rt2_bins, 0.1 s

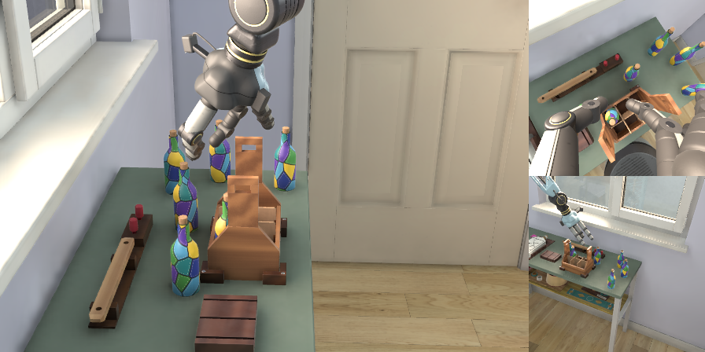R 754 -168 224, 36 -28 -89, -54 -84 4, 30, tips 0 -28 176, 30 124 157, 0 26 177, -30 125 157. Base. Camera 604 906 670, 5 -90 -42, -100 -5 1

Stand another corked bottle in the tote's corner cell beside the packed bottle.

0 134 120 130 128 128 138 204 128 128 128 128 128 128 128 128 128 128 128 128 128 128 128
